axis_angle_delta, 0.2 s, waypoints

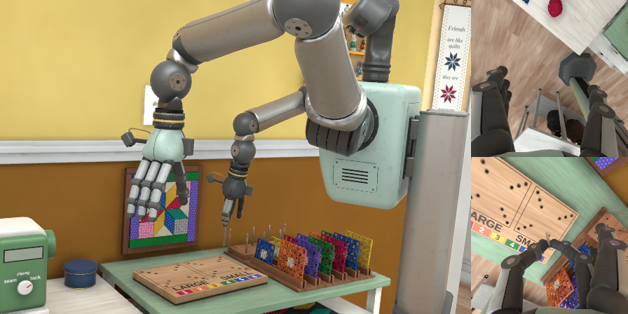R 513 -236 183, 19 -6 -98, 18 -98 10, 1, tips 0 -11 144, 23 79 145, 0 8 146, -23 78 145. L 341 444 382, 0 0 -100, 0 -100 0, 126, tips 0 76 145, 23 -74 147, 0 -74 147, -23 -74 147. Base. Camera -209 1371 635, 40 -91 -14, -91 -41 8

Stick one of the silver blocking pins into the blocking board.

right position: 1.5 5.1 -0.7; rotation: -0.02 0.02 1.00 3.0; gripper: 0.1; thumb: 0.0 0.7 -0.3; index: 0.0 0.0 0.0; middle: 0.0 -1.1 -0.5; ring: 0.0 0.0 0.0
left position: 0.0 0.0 0.0; rotation: -0.12 -0.99 -0.11 0.1
base: 0.0 0.0 0.0
